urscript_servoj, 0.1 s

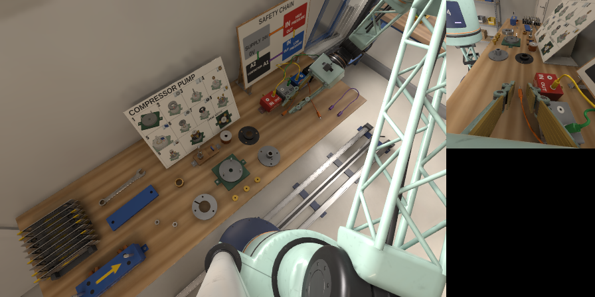R joints -3 68 84 27 76 15, 677 178 54, -68 41 -61, 52 86 0, 34. Torso joints 294. Base. Camera 34 234 840, 37 17 -92, 41 -91 0
servoj([-0.0465, 1.1950, 1.4683, 0.4682, 1.3263, 0.2678])
rq_move(206)
set_torso([0.294])
set_base([0.000, 0.000, 0.0000])

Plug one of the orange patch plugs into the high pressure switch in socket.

servoj([-0.0582, 1.2002, 1.4501, 0.4487, 1.3426, 0.2635])
rq_move(216)
set_base([0.000, 0.000, 0.0002])
